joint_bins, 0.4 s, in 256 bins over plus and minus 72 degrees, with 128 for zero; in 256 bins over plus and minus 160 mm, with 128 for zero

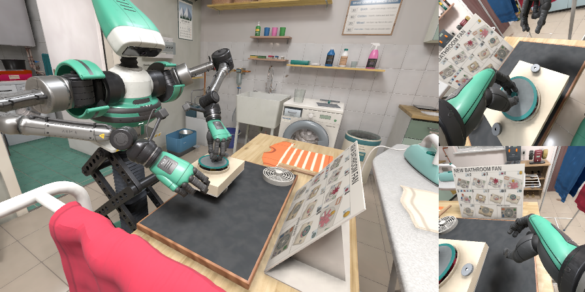R joints 96 80 -98 118 72 -30 70, 524 -208 175, 11 63 -77, 99 -17 0, 35, tips 14 21 125, 24 72 125, 6 72 125, -10 41 66, -22 39 59. L joints 127 34 -125 120 67 -40 72, 455 2 154, -5 -7 -100, -87 49 0, 8, tips 16 -36 124, 24 -59 125, 6 -59 125, -10 -43 56, -22 -42 51. Torso joints 236. Base. Camera 813 -636 498, -43 82 -38, 87 48 5

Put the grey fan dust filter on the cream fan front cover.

128 128 128 128 128 128 128 95 128 128 128 128 128 128 128 128 128 128 128 128 128 128 128 126 126 127 129 123 126 131 0 128 128 128 128 128 128 128 128 128 128 128 128 128 128 128 128 128 128 128
